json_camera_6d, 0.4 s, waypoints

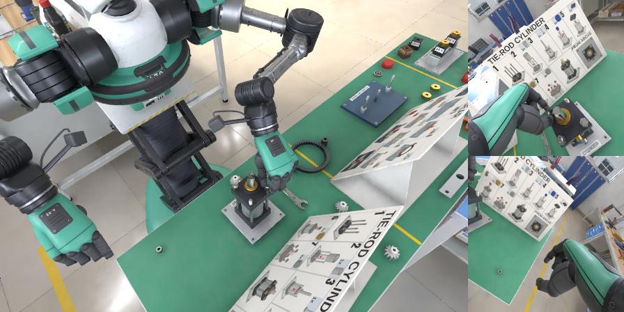R -255 168 549, 6 59 81, 71 54 -45, 21, tips 15 21 124, 15 72 125, 6 43 74, -10 40 66, -21 39 59. L 78 71 669, -4 66 75, -54 -65 54, 1, tips 15 -35 124, 16 -58 125, 7 -43 71, -10 -40 63, -21 -39 57. Base. Camera 733, -8 -60 -80
{"right": {"position": [-0.255, 0.168, 0.549], "rotation": [0.701, -0.602, 0.382, 0.710, 0.542, -0.451], "gripper": 0.021, "thumb": [0.015, 0.021, 0.124], "index": [0.015, 0.072, 0.125], "middle": [0.006, 0.043, 0.074], "ring": [-0.010, 0.040, 0.066], "little": [-0.021, 0.039, 0.059]}, "left": {"position": [0.078, 0.071, 0.669], "rotation": [-0.842, 0.385, -0.377, -0.538, -0.649, 0.538], "gripper": 0.001, "thumb": [0.015, -0.035, 0.124], "index": [0.016, -0.058, 0.125], "middle": [0.007, -0.043, 0.071], "ring": [-0.010, -0.040, 0.063], "little": [-0.021, -0.039, 0.057]}, "base": [0.000, 0.000, 0.000]}

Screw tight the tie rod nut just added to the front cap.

{"right": {"position": [-0.255, 0.167, 0.549], "rotation": [0.702, -0.601, 0.382, 0.710, 0.542, -0.451], "gripper": 0.021, "thumb": [0.015, 0.021, 0.124], "index": [0.015, 0.072, 0.125], "middle": [0.006, 0.043, 0.074], "ring": [-0.010, 0.040, 0.066], "little": [-0.021, 0.039, 0.059]}, "left": {"position": [0.079, 0.071, 0.667], "rotation": [-0.970, -0.224, 0.093, 0.236, -0.782, 0.576], "gripper": 0.000, "thumb": [0.016, -0.045, 0.120], "index": [0.018, -0.047, 0.121], "middle": [0.007, -0.044, 0.066], "ring": [-0.010, -0.040, 0.059], "little": [-0.021, -0.039, 0.053]}, "base": [0.000, 0.000, 0.000]}
